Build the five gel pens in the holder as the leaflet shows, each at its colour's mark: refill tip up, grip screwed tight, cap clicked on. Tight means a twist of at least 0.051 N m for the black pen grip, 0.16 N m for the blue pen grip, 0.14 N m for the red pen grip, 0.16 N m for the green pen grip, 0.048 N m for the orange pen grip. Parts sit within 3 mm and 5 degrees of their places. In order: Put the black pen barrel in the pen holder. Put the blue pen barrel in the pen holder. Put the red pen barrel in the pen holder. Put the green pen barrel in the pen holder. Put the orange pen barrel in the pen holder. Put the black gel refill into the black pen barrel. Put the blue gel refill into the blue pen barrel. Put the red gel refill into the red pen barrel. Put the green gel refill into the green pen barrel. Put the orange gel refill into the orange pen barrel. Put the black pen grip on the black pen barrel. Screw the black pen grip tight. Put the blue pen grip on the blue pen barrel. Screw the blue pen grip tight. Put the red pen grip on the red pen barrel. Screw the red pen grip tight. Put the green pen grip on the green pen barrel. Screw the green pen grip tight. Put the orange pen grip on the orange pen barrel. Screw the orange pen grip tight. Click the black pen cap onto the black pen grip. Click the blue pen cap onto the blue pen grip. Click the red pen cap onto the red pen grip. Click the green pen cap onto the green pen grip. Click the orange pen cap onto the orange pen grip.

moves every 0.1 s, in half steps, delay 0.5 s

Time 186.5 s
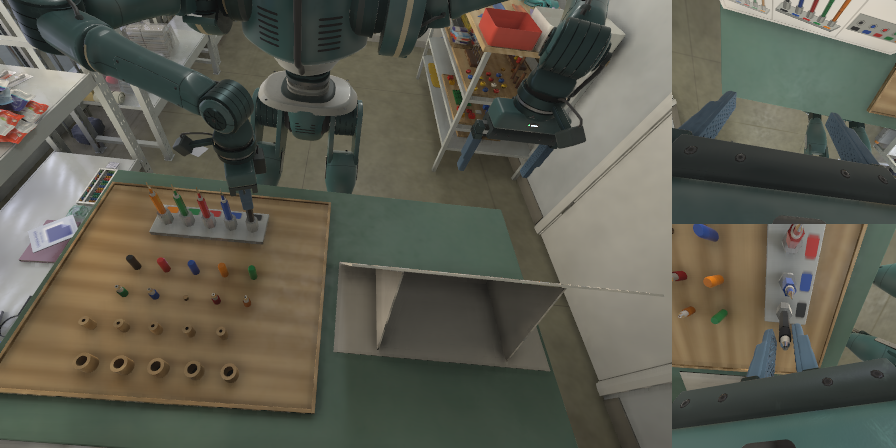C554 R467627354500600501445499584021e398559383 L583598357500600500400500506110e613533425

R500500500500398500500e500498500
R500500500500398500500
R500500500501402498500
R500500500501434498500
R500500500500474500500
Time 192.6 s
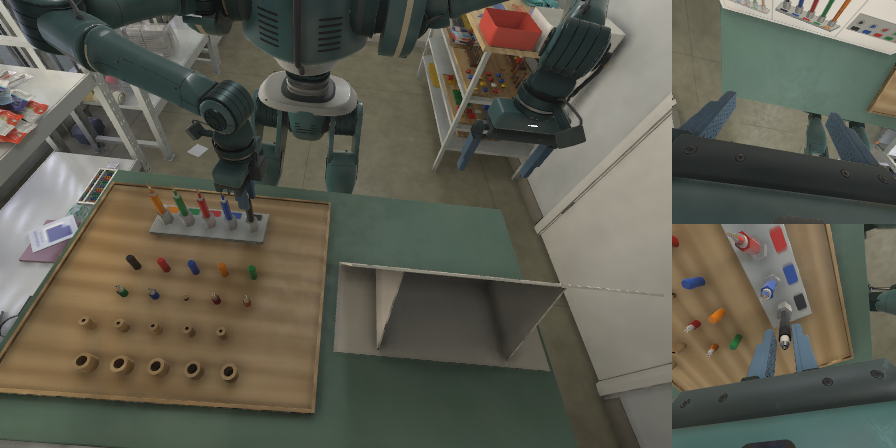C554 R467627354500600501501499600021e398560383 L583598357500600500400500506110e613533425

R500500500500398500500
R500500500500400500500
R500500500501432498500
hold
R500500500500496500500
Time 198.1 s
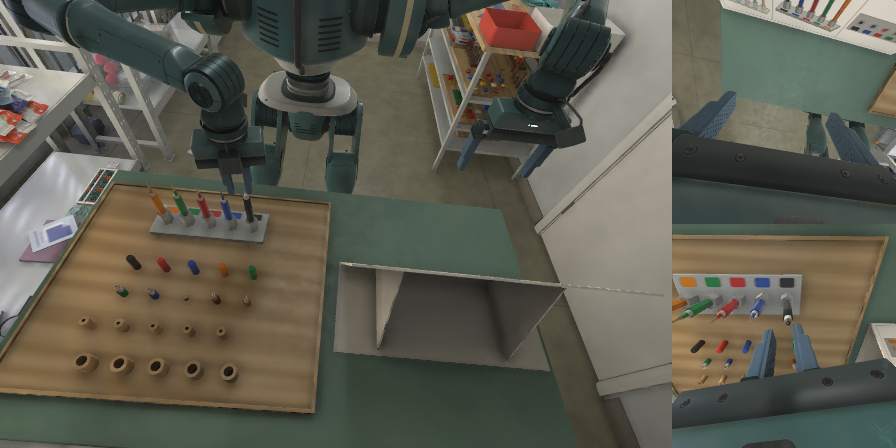C554 R462615348500600500589500546032e396553385 L583598357500600500400500506110e613533425

R438516438500402500500
R440530439500400500500
R446548444498398499500
R454568451498394499500
R461576459500392500500
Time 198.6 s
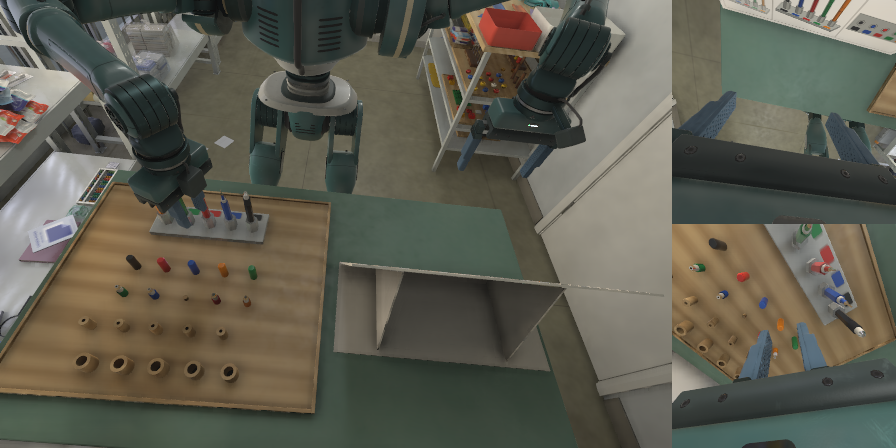C554 R445616331500600500524500597032e393557386 L583598357500600500400500506110e613533425

R467576466500392500500
R474564474498392499500
R482546481498392499500
R492524488500418500500
R497510497499460502500
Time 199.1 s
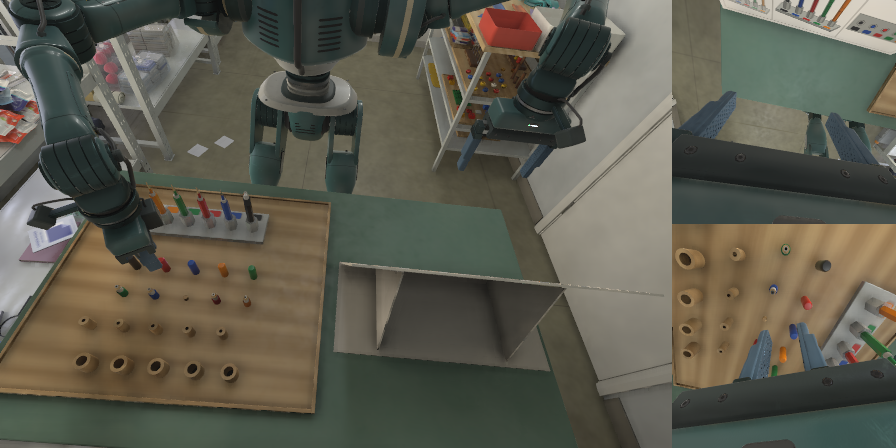C554 R431631317500600501433500574032e397567383 L583598357500600500400500506110e613533425

hold
R498500499
hold
hold
R502510501
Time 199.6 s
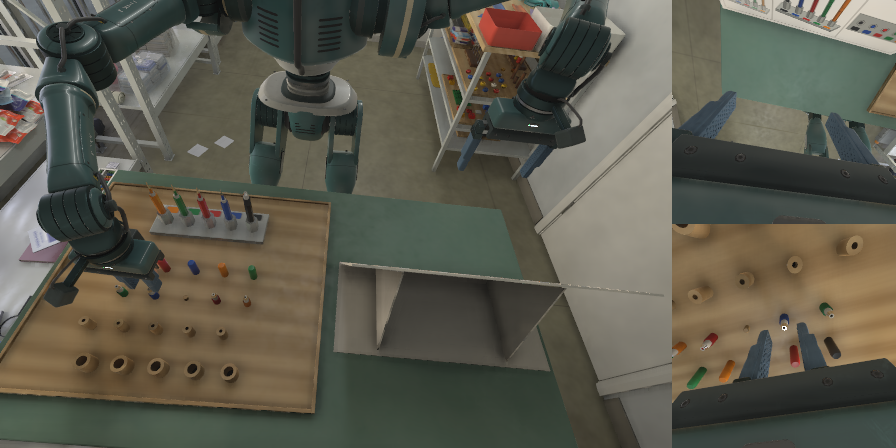C554 R427641312500600500400500504032e401573382 L583598357500600500400500506110e613533425

R500522500
R500534500
R500540500
R500534500
R500526500
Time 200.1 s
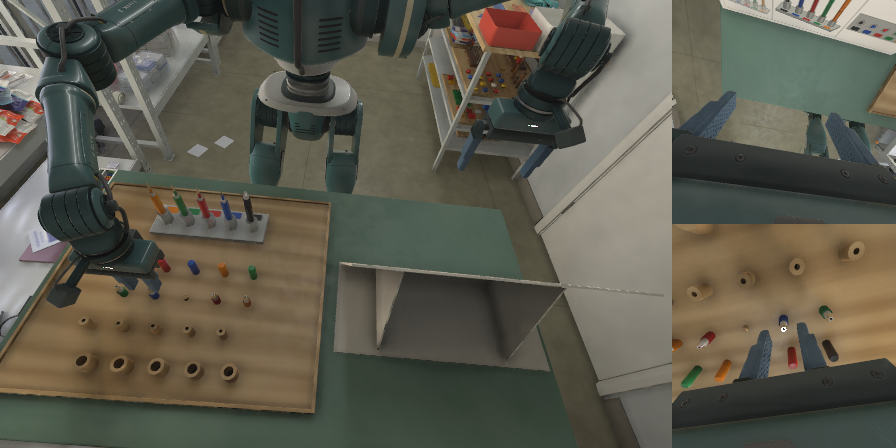C554 R426642312500600500400500505032e401574382 L583598357500600500400500506110e613533425

R498514499
hold
hold
R502500501501500498468
hold
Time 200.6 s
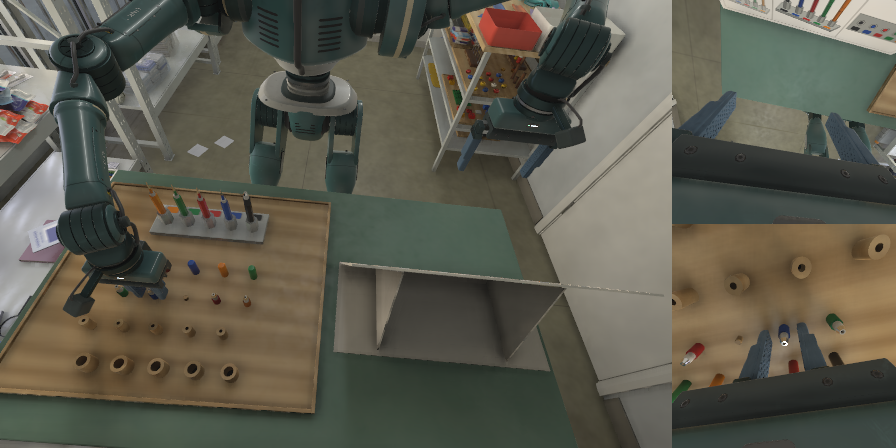C554 R426651312500600500400500505032e403578381 L583598357500600500400500506110e613533425

R500500500500500500500
hold
hold
hold
R500496500
R500484500
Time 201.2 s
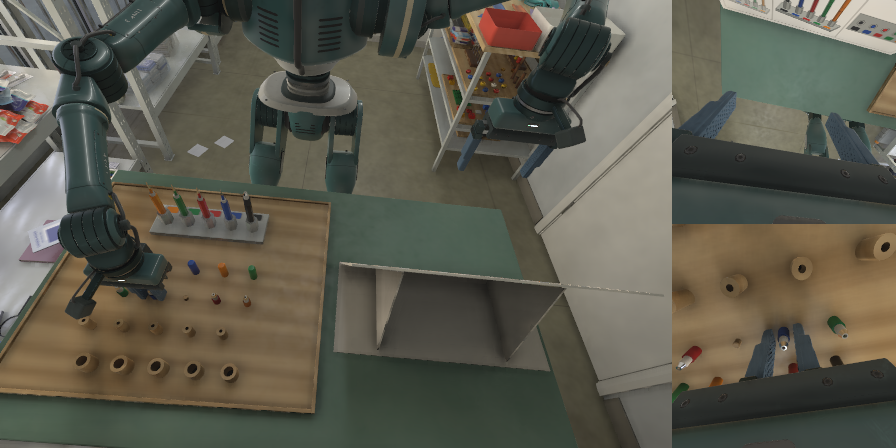C554 R426652312500600500400500505014e403579381 L583598357500600500400500506110e613533425

R500468500
R500444500
R500424500
R502410501
R503402503e488446501
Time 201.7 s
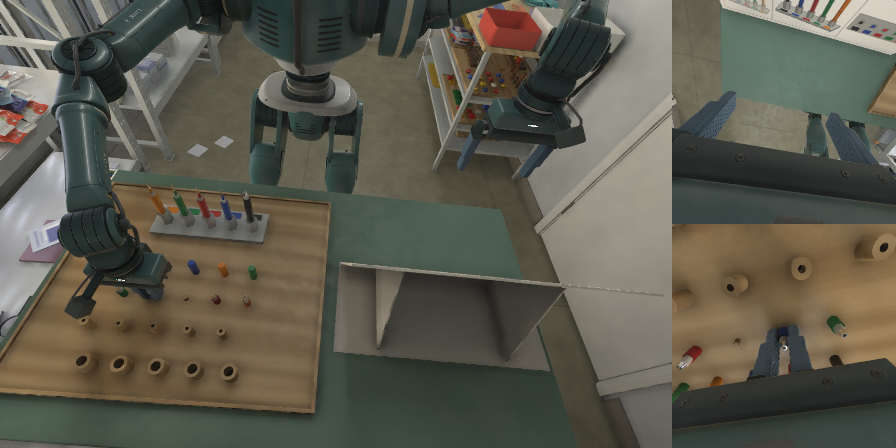C554 R426650312500600500400500505013e403578382 L583598357500600500400500506110e613533425

R511404516e483444510
R522416534
R537440555
R551462573
R556486581
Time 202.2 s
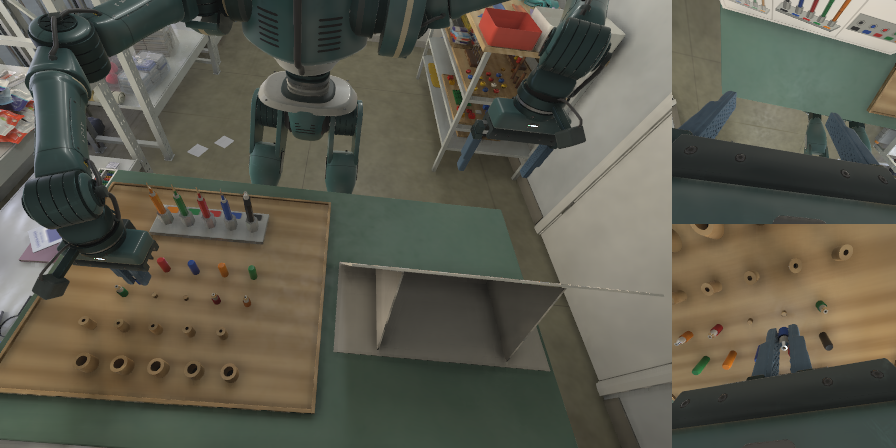C554 R427629312500600499400500505013e399567382 L583598357500600500400500506110e613533425

R556498581
R558504582
R558506582
R557506579
R550504570
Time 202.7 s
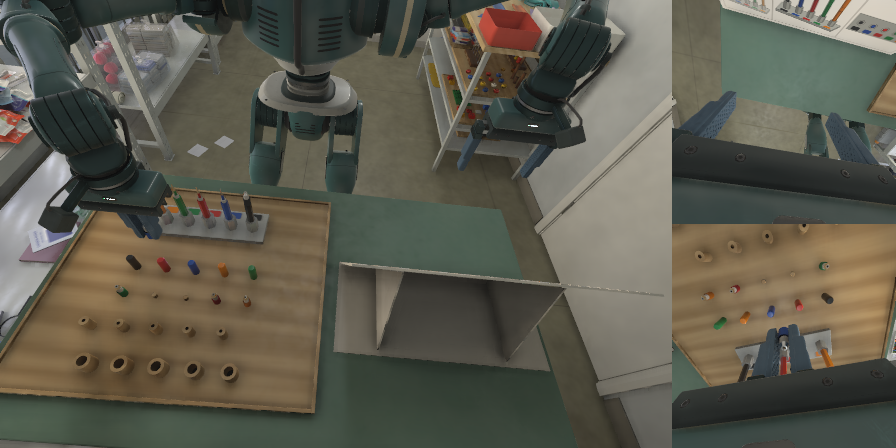C554 R437614328500600499400500505013e390558388 L583598357500600500400500506110e613533425

R538502552e503492499
R526502535500500500500
R512502516
hold
hold
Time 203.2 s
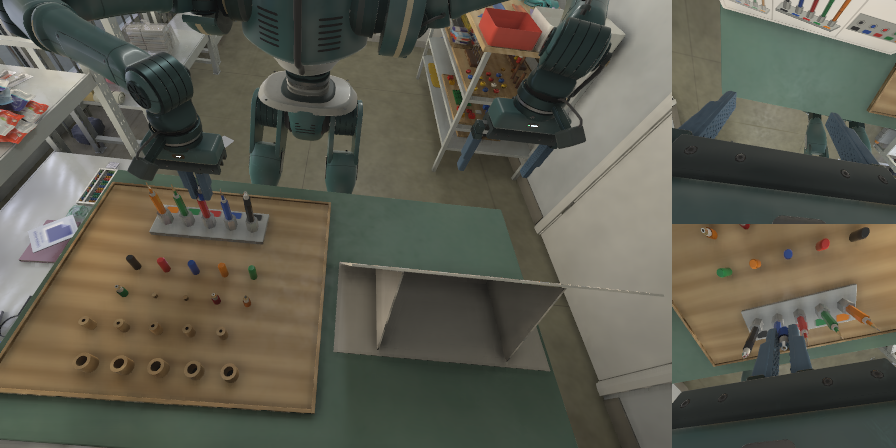C554 R452615350500600500400500505013e387558390 L583598357500600500400500506110e613533425

R500500500
R500500500500498500500
R498508499501484498500
R499516497501470498500
R499522497500464500500
R500524500500462500500
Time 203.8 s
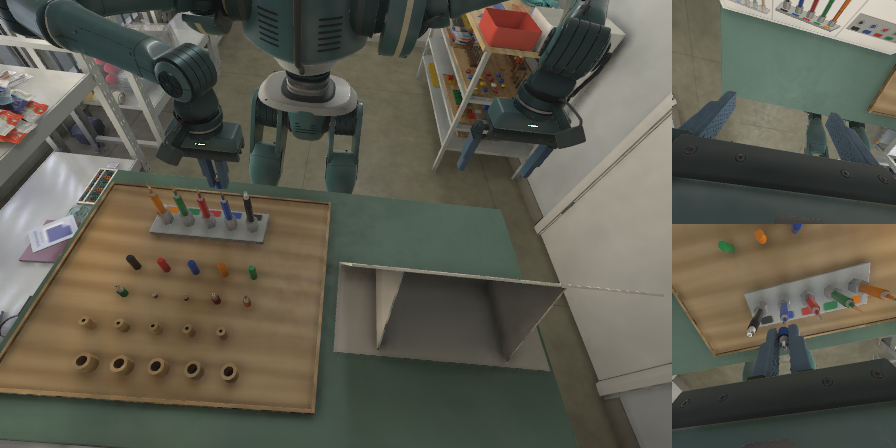C554 R455616355500600500400500505013e388557389 L583598357500600500400500506110e613533425

R499524502500462500500
R500524500500464500500
R500522500500464500500
R500518500500462500500
R500514500500464500500
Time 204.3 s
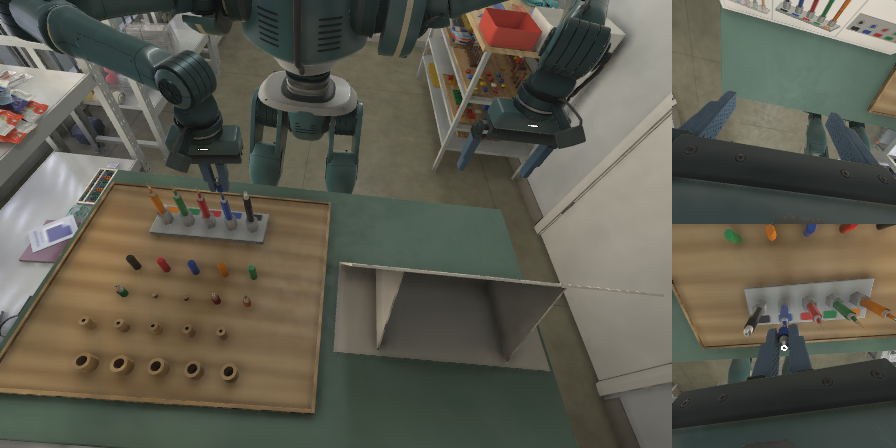C554 R455620355501600500402501478013e388560389 L583598357500600500400500506110e613533425

R500510500500474500500
R500506500500524500500
R500504500500576500500e503494499
R500504500500600500500
R500504500500606500500
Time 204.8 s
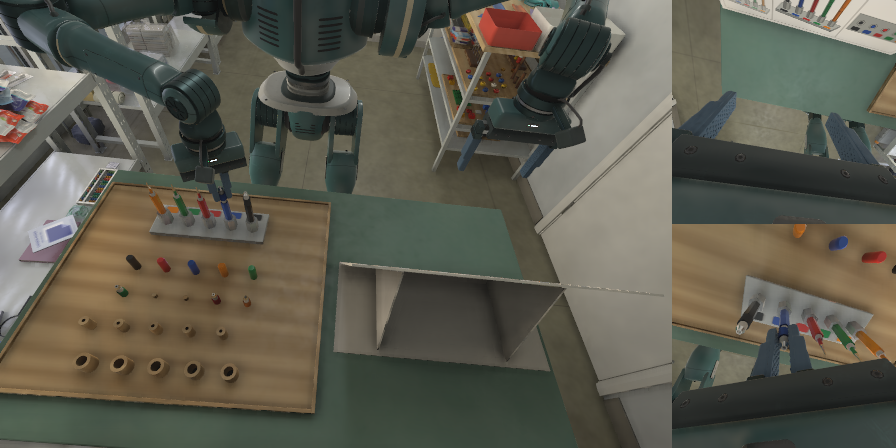C554 R455625355500600500414501448013e388563389 L583598357500600500400500506110e613533425

R500504500500608500500
R500504500500608500500
R500504500500608500500e500496500
R500504500500608500500
R500504500500608500500
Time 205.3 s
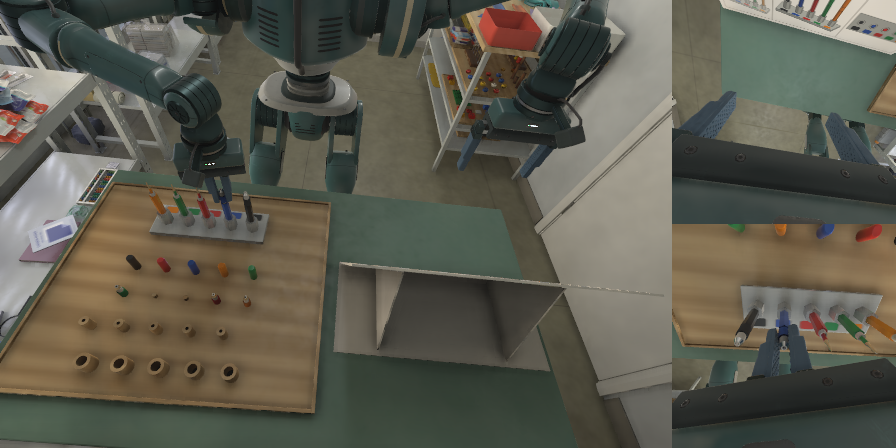C554 R455626355500600500400500495013e388562389 L583598357500600500400500506110e613533425

R500504500500608500500
R500504500500608500500
R500504500500608500500e503496499
R500504500500608500500
R500504500500608500500
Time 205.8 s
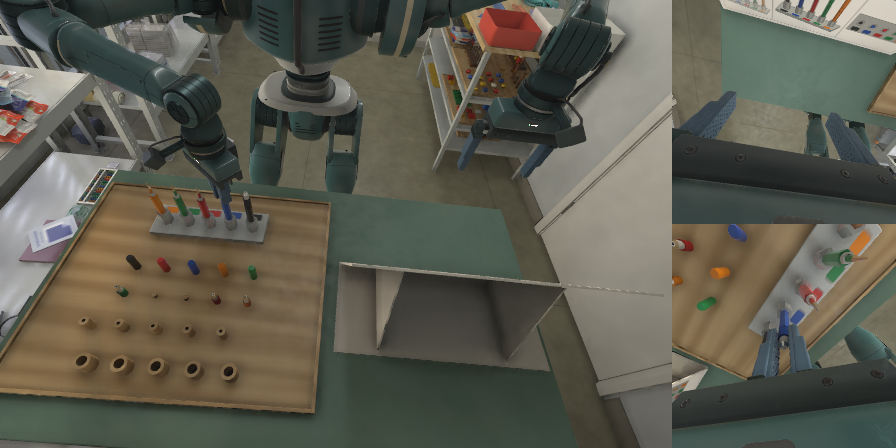C554 R455626355501600500450500587013e388562389 L583598357500600500400500506110e613532425

R500504500500606500500
R500504500502606501500e503494499
R500504500502606501500
R500504500500606500500
R500504500499606502500
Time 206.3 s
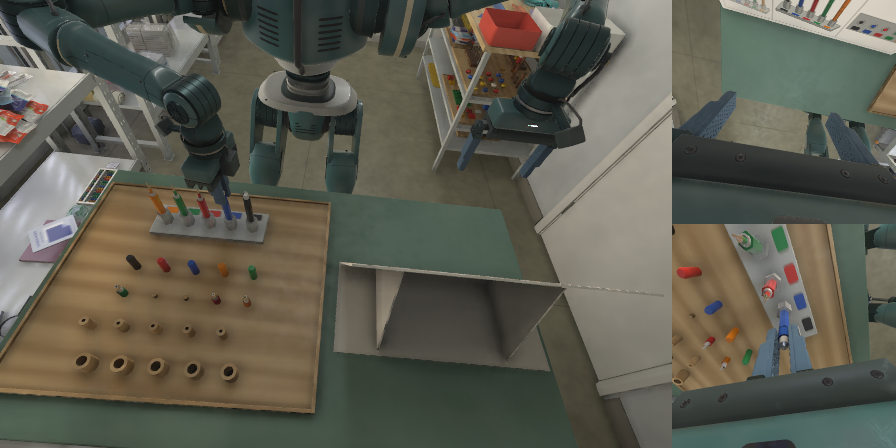C554 R455626355501600500546499589013e388561389 L583598357500600500400500506110e613533425

R500504500500608500500
R500504500500610500500e503494499
R500504500500606500500
R500504500502606501500
R500504500502608501500
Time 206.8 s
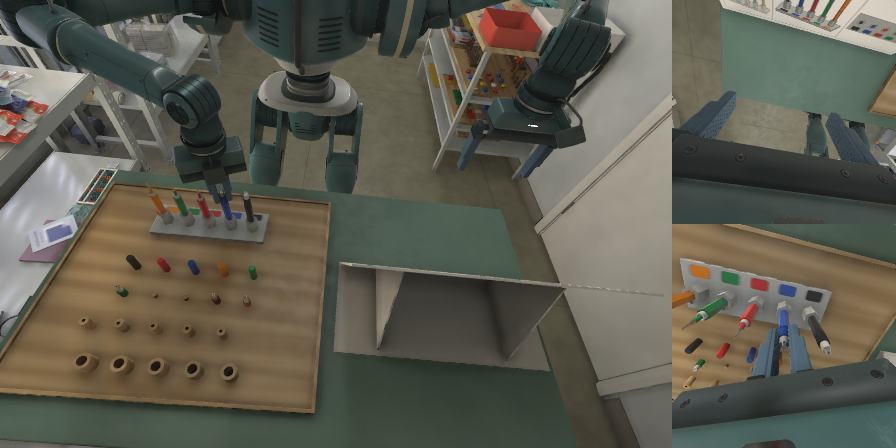C554 R455626355501600500598499520013e388560389 L583598357500600500400500506110e613533425

R500504500499608502500
R500504500499606502500e503494499
R500504500500608500500
R500504500500602500500
R500504500500562500500
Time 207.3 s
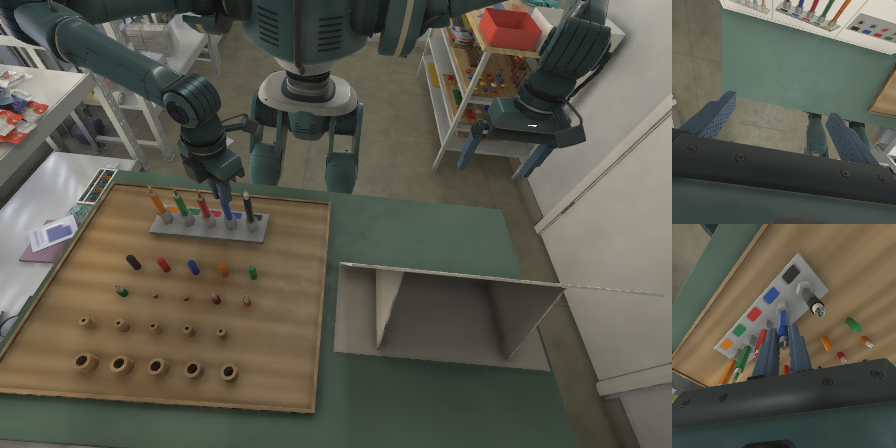C554 R455626355501600501561500421013e388560389 L583598357500600500400500506110e613533425

R500504500500522500500
hold
hold
R500500500500500500500
hold
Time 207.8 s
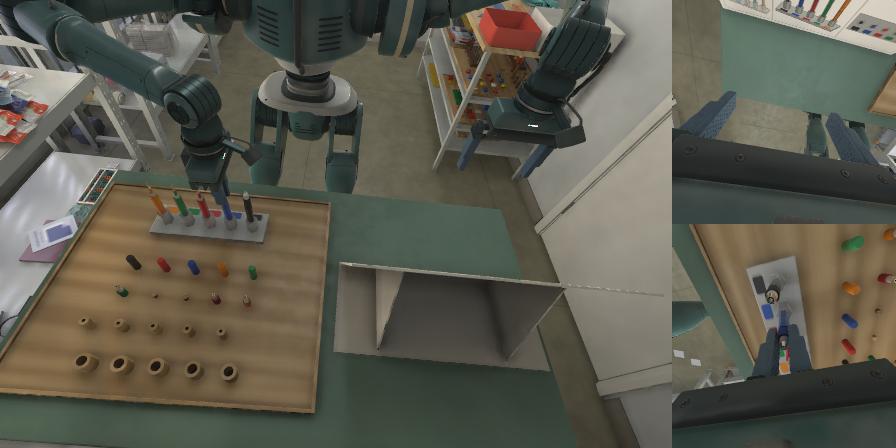C554 R455626355500600500483500401013e389559389 L583598357500600500400500506110e613533425

hold
hold
R500500500500500500514
R500500500500500500508
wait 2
R500502500500484500500
R500502500500442500500
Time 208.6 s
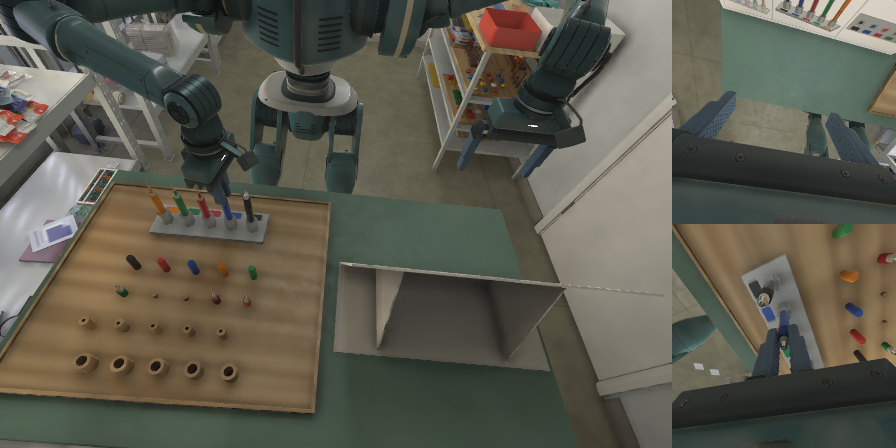C554 R455626355500600500479501402013e389559389 L583598357500600500400500506110e613533425

R500502500501406498500
R500502500501392498500
R500500500500390500500
R500500500500390500500
R500500500500392500500e500498500
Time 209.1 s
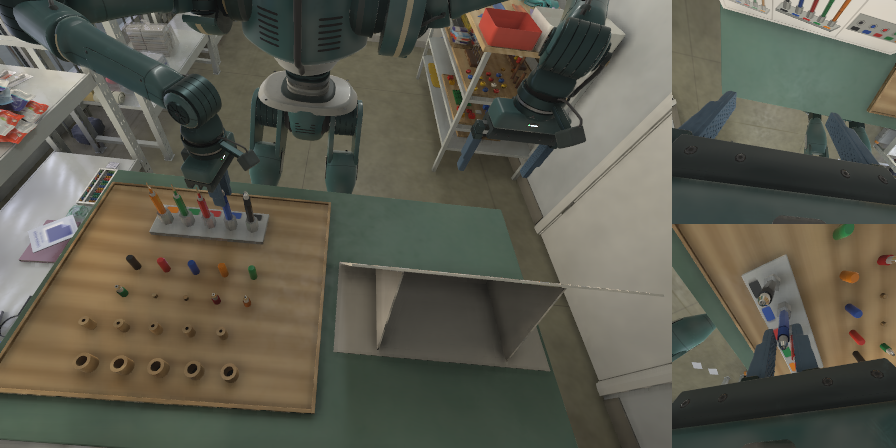C554 R455626355500600500490500400021e389559389 L583598357500600500400500506110e613533425

R500500500499392497500
R502500501499390497500
R500502500500392500500
R500500500500392500500
R500500500500388500500e500498500
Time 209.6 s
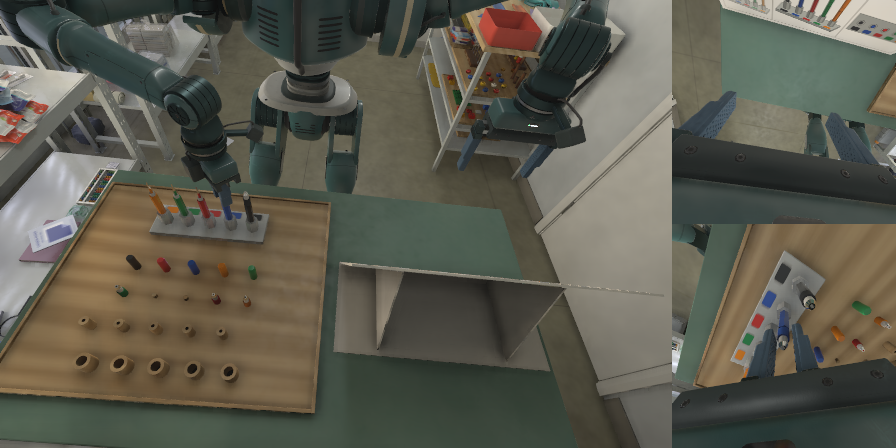C554 R455627355500600501580500440021e389561388 L583598357500600500400500506110e613533425

R500500500500390500500
R500500500501390498500
R500500500501390498500
R498500499501390498500
R500500500500390500500e500498500
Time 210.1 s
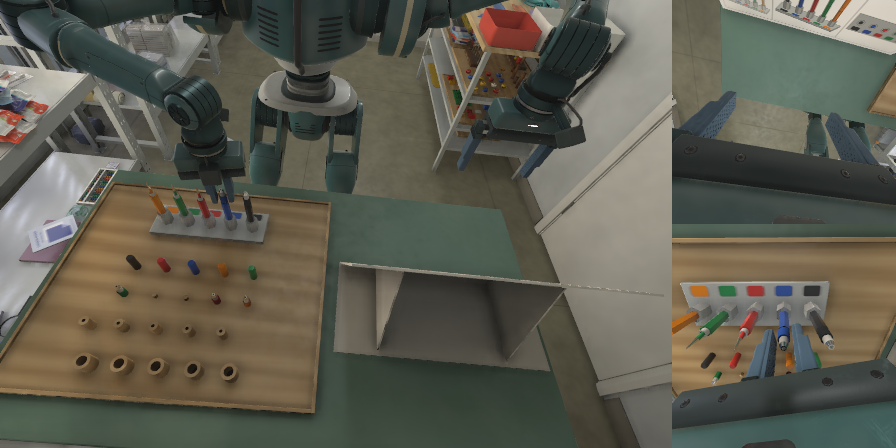C554 R455627355500600501592499538021e388561389 L583598357500600500400500506110e613533425

R500500500498390499500
R500500500501390498500
R500500500501390498500
R500500500500392500500
R500500500500392500500e500496500
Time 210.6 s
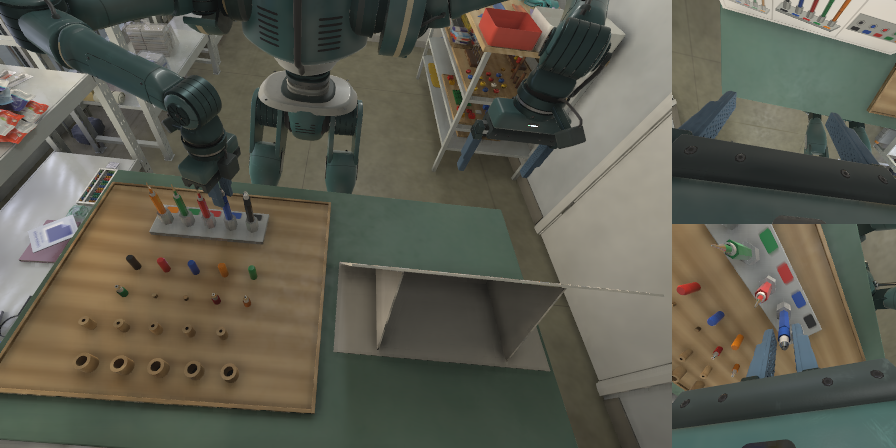C554 R455627355500600501513499599021e388562389 L583598357500600500400500506110e613533425

R500500500501390498500
R500500500501390498500
R500500500500392500500
R500500500500392500500
R500500500500408500500
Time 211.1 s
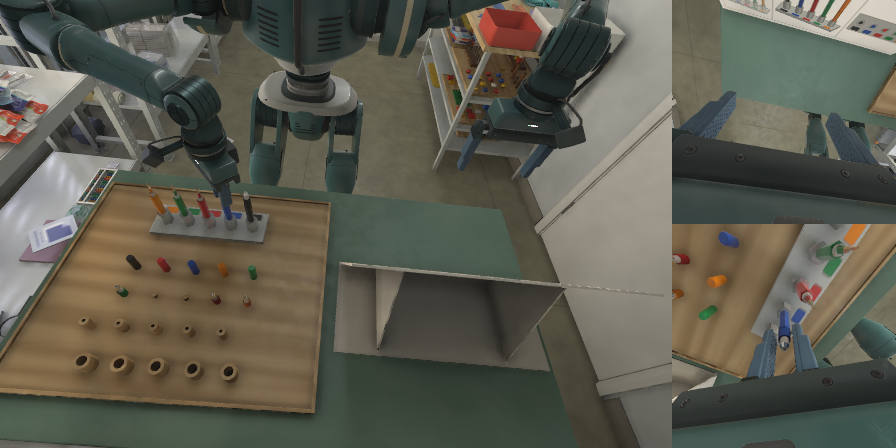C554 R455627355500600501421500561021e388563389 L583598357500600500400500506110e613533425

R500498500500452500500
R500498500500486500500
hold
hold
R500500500500502500479
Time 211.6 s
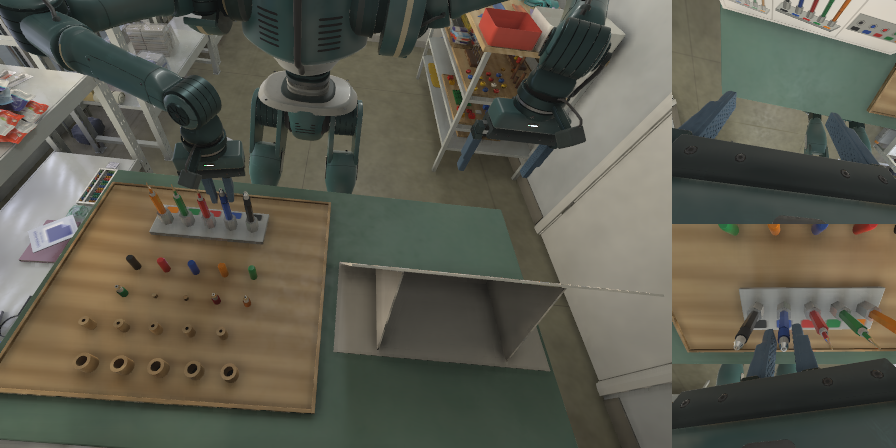C554 R455627355500600501407501463021e388564389 L583598357500600500400500506110e613533425

hold
hold
hold
R500500500500502500500
R500500500500538500500e503492499
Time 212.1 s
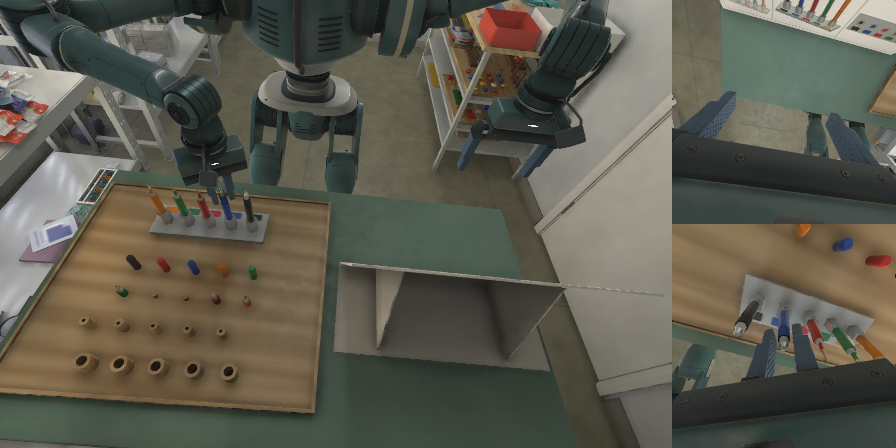C554 R455626355500600501413501452018e388564389 L583598357500600500400500506110e613533425

R500500500500582500500
R500500500500604500500
R500500500500608500500
R500500500499610502500
R500500500499608502500e500494500
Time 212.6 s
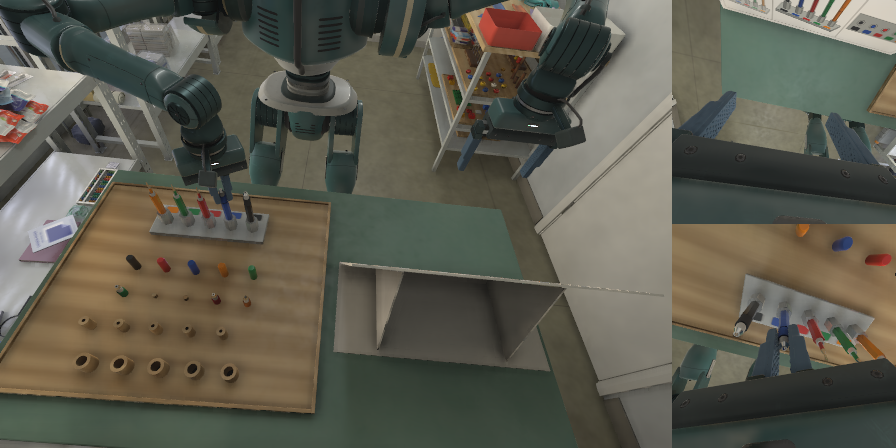C554 R455626355500600501410501456013e388563389 L583598357500600500400500506110e613533425

R500500500500610500500
R500500500500610500500
R500500500500610500500
R500500500499608502500e503492499
R500500500499608502500
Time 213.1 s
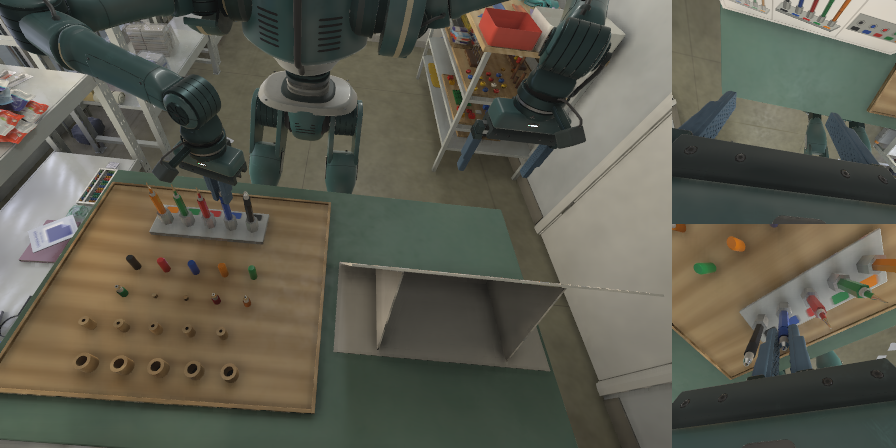C554 R455626355500600501414500551013e388563389 L583598357500600500400500506110e613533425

R500500500500608500500
R500500500500610500500
R500500500502610501500
R500500500502610501500e503492499
R500500500499608502500
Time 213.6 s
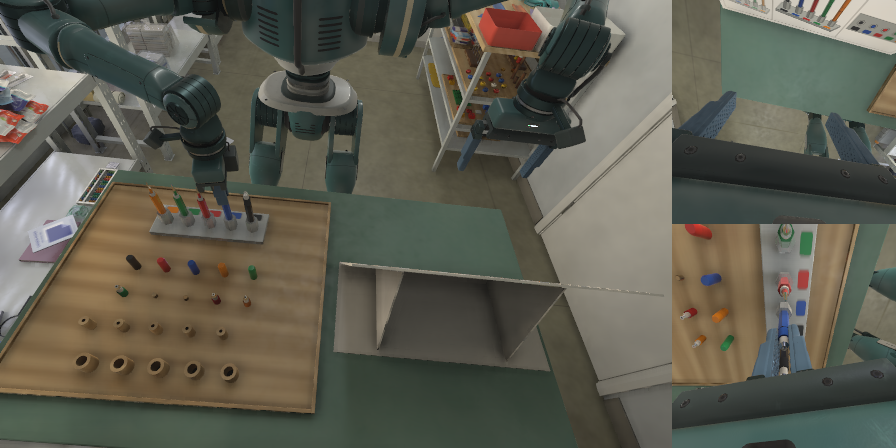C554 R455627355500600500511500599013e388562389 L583598357500600500400500506110e613533425

R500500500499610502500
R500500500502610501500
R500500500502610501500
R500500500500610500500
R500500500499610502500e503492499
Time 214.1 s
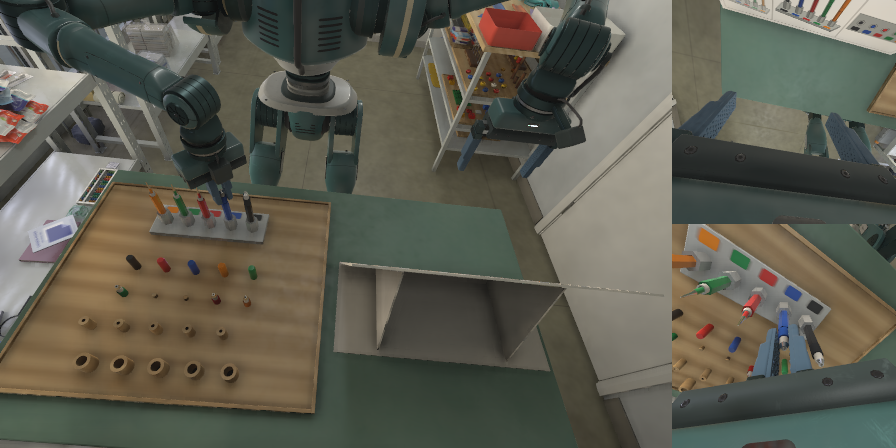C554 R455627355501600501587499550013e388561389 L583598357500600500400500506110e613533425

R500500500502610501500
R500500500500610500500
R500500500500608500500
R500500500500608500500e503492499
R500500500502608501500
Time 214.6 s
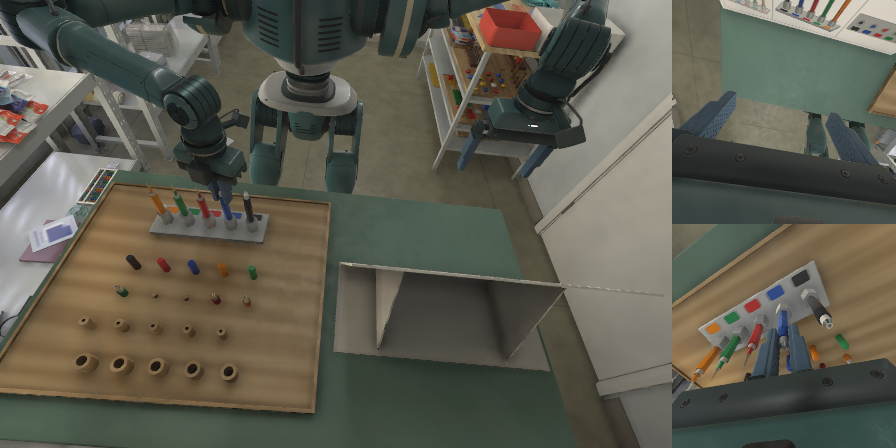C554 R455627355501600500587500450013e388560389 L583598357500600500400500506110e613533425

R500500500502572501500
R500500500500528500500
hold
R500500500500500500500
R500500500500500500514
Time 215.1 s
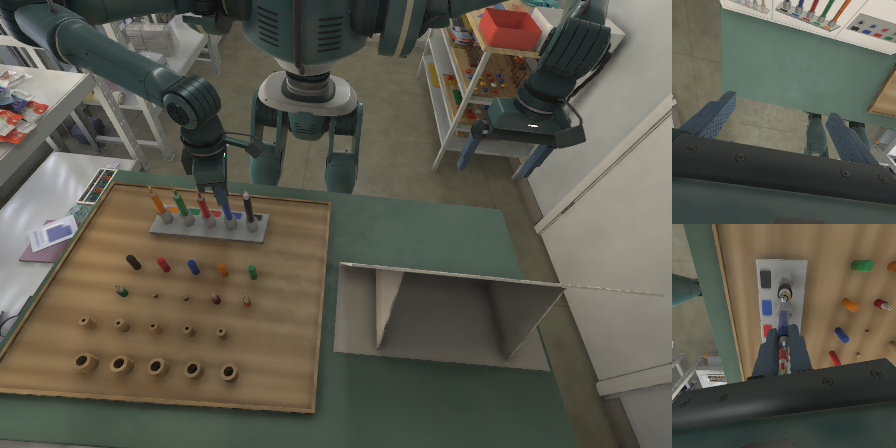C554 R455627355501600500501500400013e389559389 L583598357500600500400500506110e613532425

R500500500500500500508
hold
hold
R500500500500498500500
R500500500500462500500
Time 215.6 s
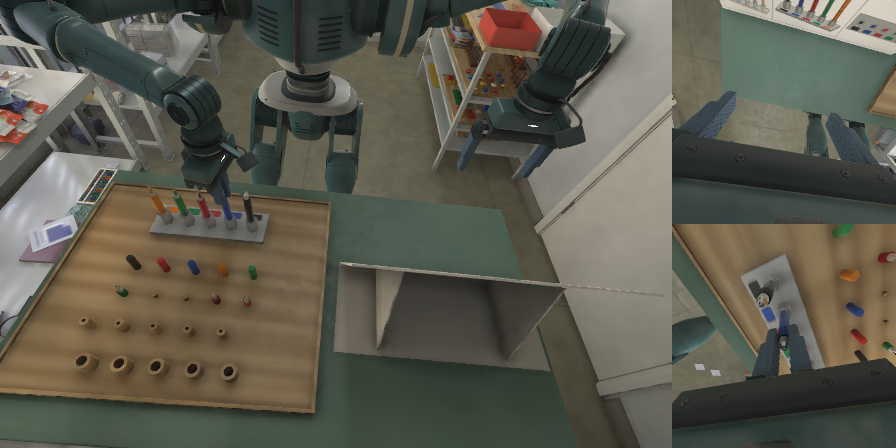C554 R455627355500600501478501402016e389559389 L583598357500600500400500506110e613532425

R500500500500418500500
R500500500500396500500
R500500500501392498500
R500500500501390498500e500502500
R500500500500390500500
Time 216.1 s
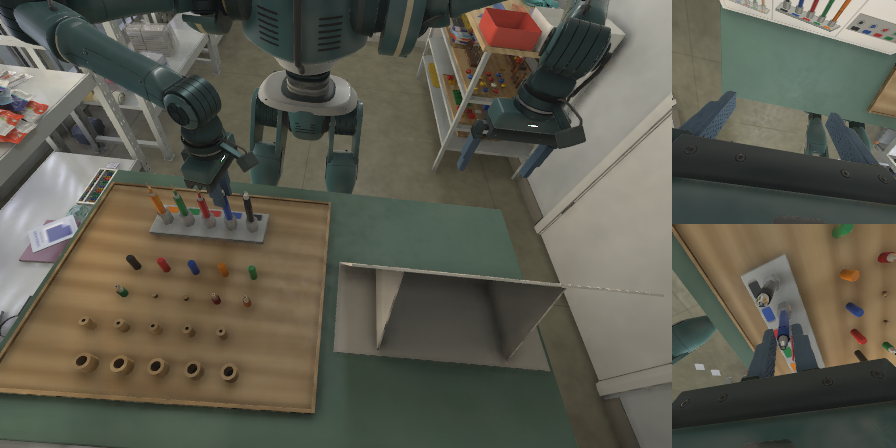C554 R455627355500600501483501402021e389559389 L583598357500600500400500506110e613532425

R500500500498388499500
R500500500501390498500
R500500500501390498500e503498499
R502500501498390499500
R500500500498390499500
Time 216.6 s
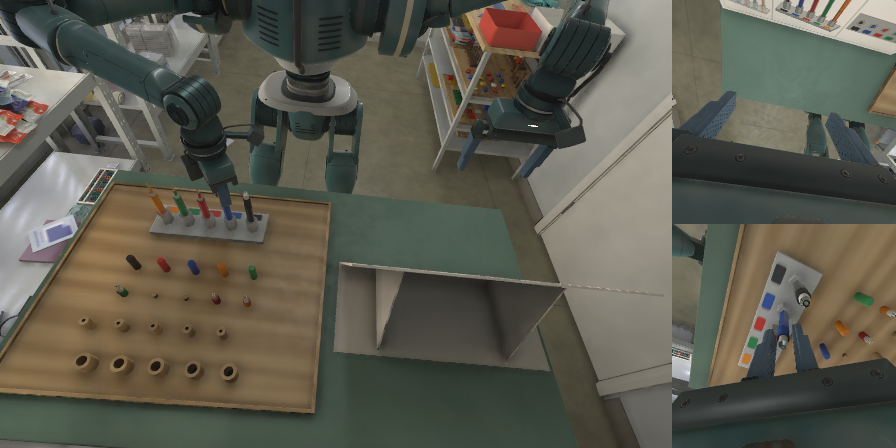C554 R455627355500600501573500431021e388560389 L583598357500600500400500506110e613533425

R500500500500392500500
R500500500501390498500
R500500500501390498500
R498500499500392500500e500498500
R498500499500390500500
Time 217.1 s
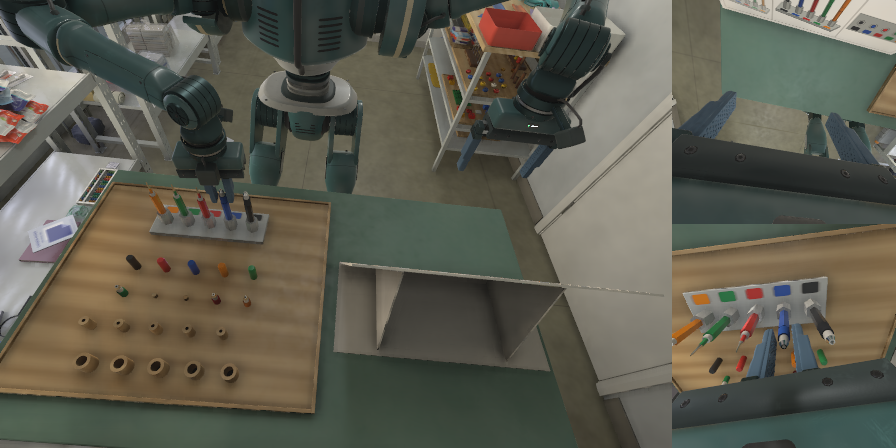C554 R455627355500600500596499529021e388561389 L583598357500600500400500506110e613533425

R500500500500390500500
R500500500501390498500
R500500500501392498500
R500500500500390500500e500498500
R502500501500390500500
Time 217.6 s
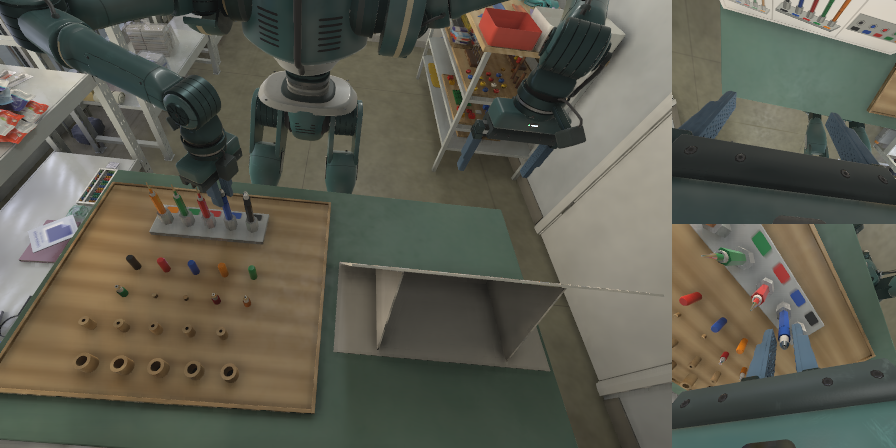C554 R455627355500600501513499599021e388562389 L583598357500600500400500506110e613533425

R502500501501392498500
R500502500501392498500
R498500499500390500500
R500500500500390500500e500496500
R500500500501394498500
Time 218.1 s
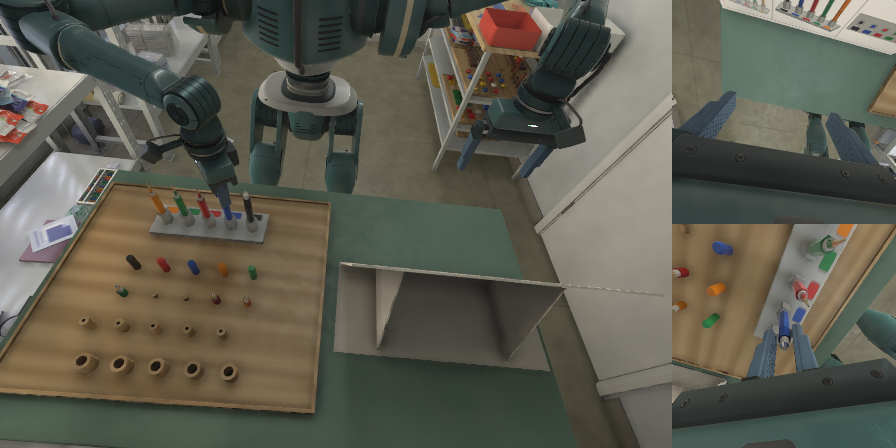C554 R455627355500600501420500561021e388562389 L583598357500600500400500506110e613533425

R500500500501428498500
R500500500500474500500
hold
hold
R500500500500500500479
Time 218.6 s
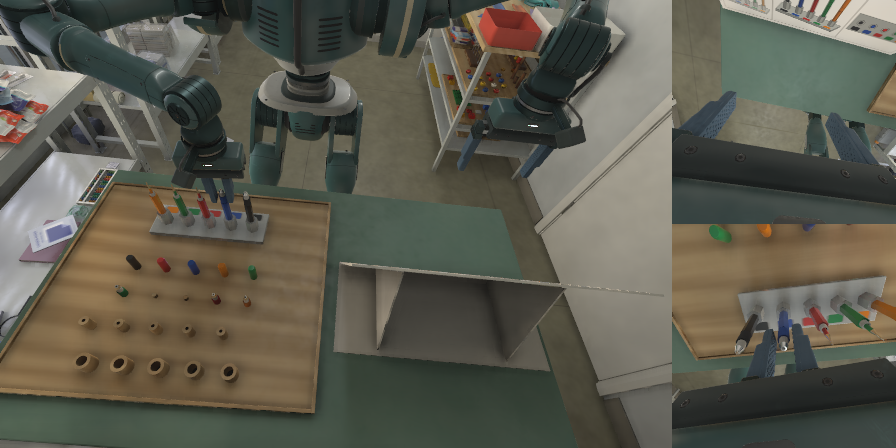C554 R455627355500600501404500472021e388563389 L583598357500600500400500506110e613533425

hold
hold
hold
R500500500500504500500
R500500500500536500500
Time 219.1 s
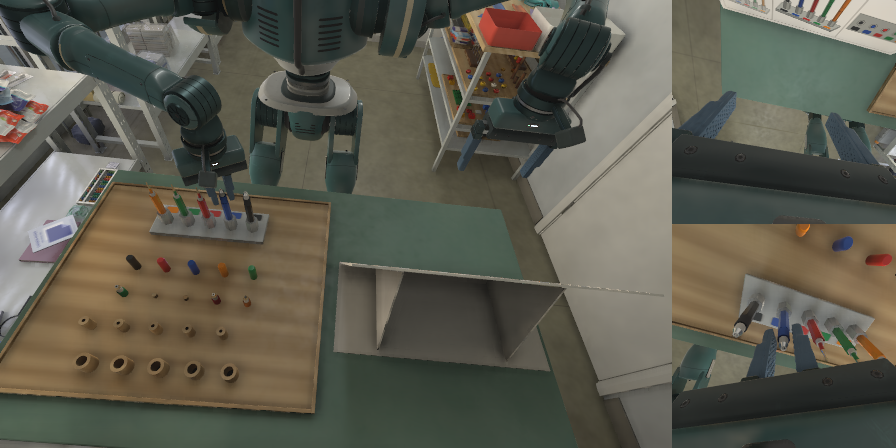C554 R455627355500600501412501452020e388563389 L583598357500600500400500506110e613533425

R500500500500578500500
R500500500500600500500
R500500500499606502500e500494500
R500500500499608502500
R500500500500608500500
